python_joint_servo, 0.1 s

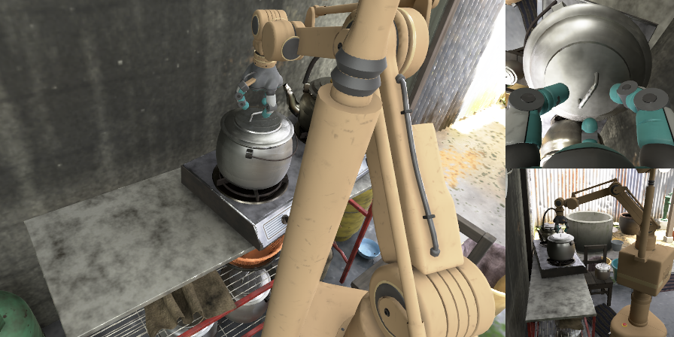R joints -28 45 110 0 90 -10, 628 312 353, 0 0 -100, 79 61 0, 55, tips 0 -38 120, 33 19 119, -33 19 119. Torso joints 135. Camera -303 240 875, 78 5 -63, 15 -98 10
arm.servo_j([-0.480, 0.790, 1.926, 0.002, 1.571, -0.178])
arm.gripper.move(0.055)
arm.move_thumb(0.000, -0.038, 0.120)
arm.move_index(0.033, 0.019, 0.119)
arm.move_middle(-0.033, 0.019, 0.119)
torso.move(0.135)

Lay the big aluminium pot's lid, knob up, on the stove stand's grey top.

arm.servo_j([-0.478, 0.812, 1.963, 0.001, 1.572, -0.181])
arm.gripper.move(0.056)
arm.move_thumb(0.000, -0.039, 0.120)
arm.move_index(0.033, 0.020, 0.119)
